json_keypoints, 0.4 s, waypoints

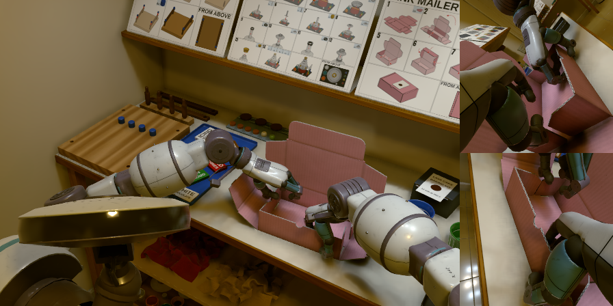R 766 -126 827, -10 -12 -99, 66 73 -16, 26, tips 24 26 133, 25 91 135, 8 54 93. L 839 19 888, 41 -26 -87, -10 94 -33, 15, tips 26 -33 132, 26 -84 135, 8 -54 92. Base. Camera -222 -468 1852, 69 44 -57, 54 -84 0
{"right": {"points": [778.0, -111.6, 945.4, 750.5, -143.0, 830.5, 781.0, -109.3, 823.2], "thumb": [24.1, 25.9, 133.5], "index": [24.7, 90.6, 134.9], "middle": [8.3, 54.1, 92.7]}, "left": {"points": [790.1, 50.1, 992.5, 837.3, 35.3, 881.8, 841.0, 2.2, 893.3], "thumb": [25.7, -33.5, 132.2], "index": [25.9, -83.9, 134.7], "middle": [8.5, -54.2, 92.5]}, "base": [0.0, 0.0, 0.000]}

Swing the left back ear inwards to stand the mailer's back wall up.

{"right": {"points": [780.7, -107.9, 923.3, 747.2, -146.5, 811.5, 781.8, -107.4, 800.4], "thumb": [22.6, 26.3, 133.3], "index": [23.8, 106.1, 141.0], "middle": [8.3, 54.1, 91.9]}, "left": {"points": [792.0, 39.6, 971.4, 837.9, 25.7, 859.6, 842.0, -11.9, 873.2], "thumb": [25.7, -28.5, 135.2], "index": [25.5, -84.1, 134.6], "middle": [8.5, -54.1, 92.1]}, "base": [0.0, -0.1, 0.000]}
